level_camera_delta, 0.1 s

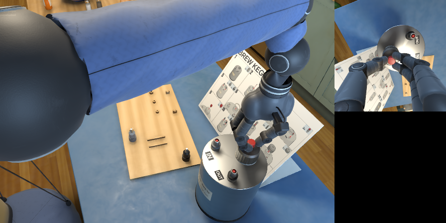R 222 560 418, 0 100 0, -100 0 -5, 9, tips 0 -17 176, 15 14 178, -15 16 178. Base. Camera 845, 0 73 68, 100 0 0

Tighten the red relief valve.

R500498498500549500491t500509496i500494498m500493497 B500500500
